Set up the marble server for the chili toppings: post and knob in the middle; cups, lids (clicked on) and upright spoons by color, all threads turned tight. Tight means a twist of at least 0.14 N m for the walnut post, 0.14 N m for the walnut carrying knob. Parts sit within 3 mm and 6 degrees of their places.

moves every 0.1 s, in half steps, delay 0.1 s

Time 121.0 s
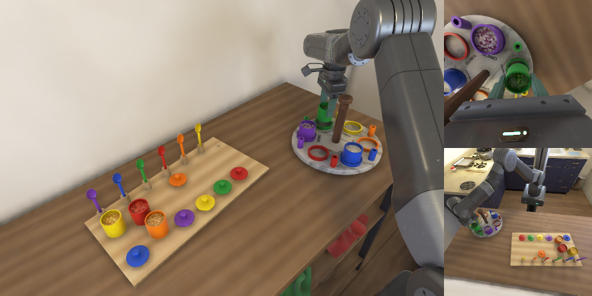C541 R586641455500600500491500600051e573544372

hold
hold
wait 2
R496496498
R495496496
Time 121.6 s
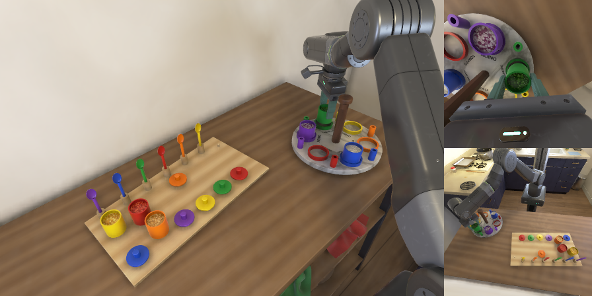C541 R586642455500600500491500600051e573544372

hold
hold
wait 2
R501502497
R501508497
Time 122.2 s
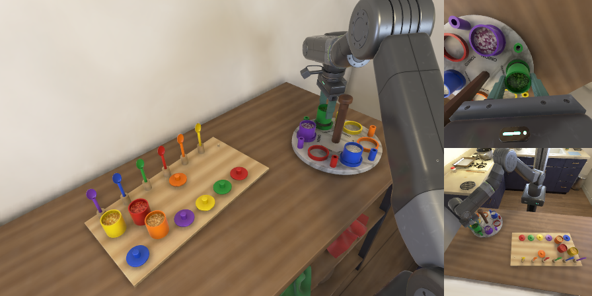C541 R586642455500600500491500600051e573544372

R501510497
R499508496
R499508496
R499510498
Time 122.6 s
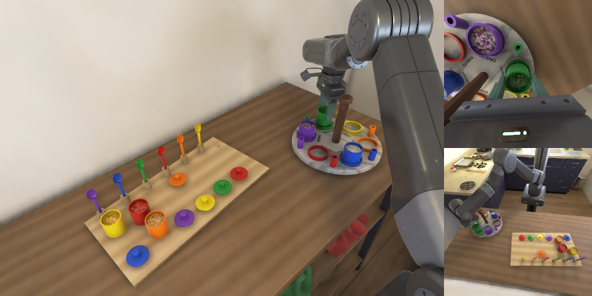C541 R586644455500600500491500600051e573544372

R499510498
R501506497
R499502496
R498502497500500500511
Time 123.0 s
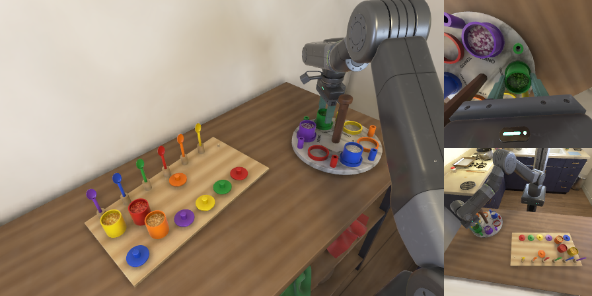C541 R586646455500600500491500600051e573546373

R499500498
hold
hold
hold
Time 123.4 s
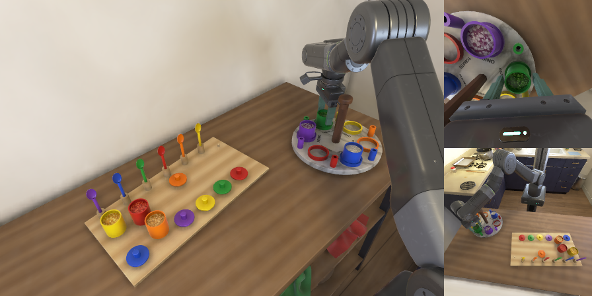C541 R586647455500600500491500600062e573546373

hold
R498482497
R495464496
R482448491
R463444484500502500500
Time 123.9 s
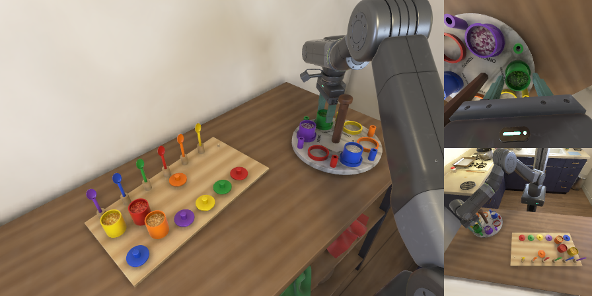C541 R586643455500600500491500600062e573544372

R437454475
R417472467500502500500
R404486462500504500500
R401494459500504500500
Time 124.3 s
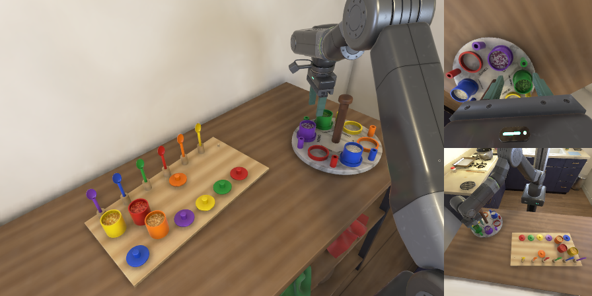C541 R573634450500600500492500600062e566536366

R401498454
R402500453500504500500
R403498450
R405498446500502500500
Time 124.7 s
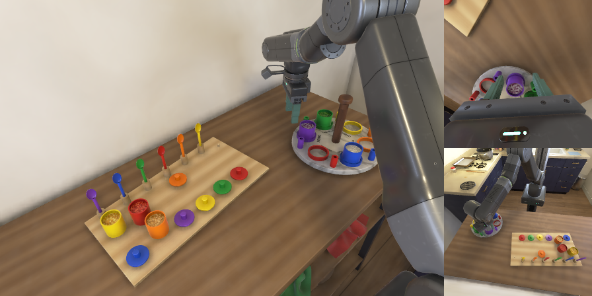C541 R551634441500600500495500600062e556531360

R407498445500504500500
R408498444
R409498441498502501500
R410498440499504503500
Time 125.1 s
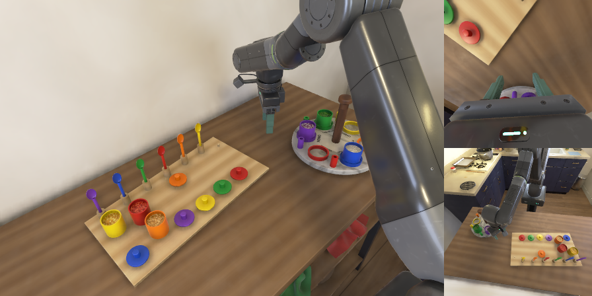C541 R530634430501600500497500600062e546526352

R413498436
R414498435500502500500
R415498432500504500500
R416500431
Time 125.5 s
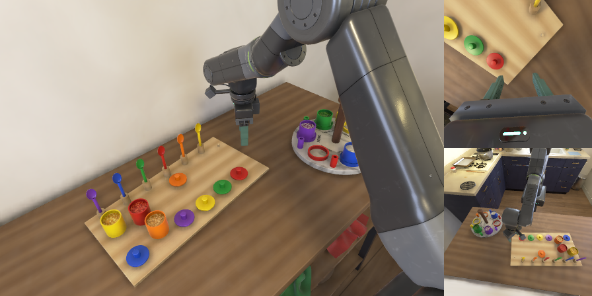C541 R511634416500600500500500600062e537523344

R420498429500502500500
R423498427500504500500
R424498424
R425498423498502501500
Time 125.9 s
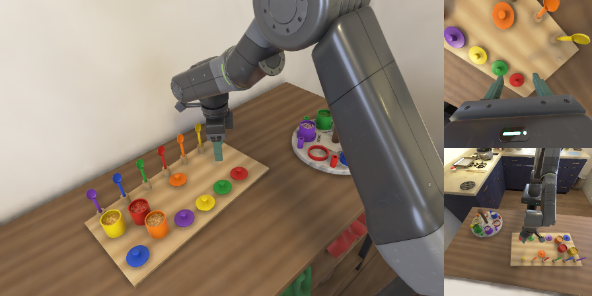C541 R493634401501600500502500600062e529521335

R429498420498504501500
R430498419
R432498418501502502500
R434500417501504502500
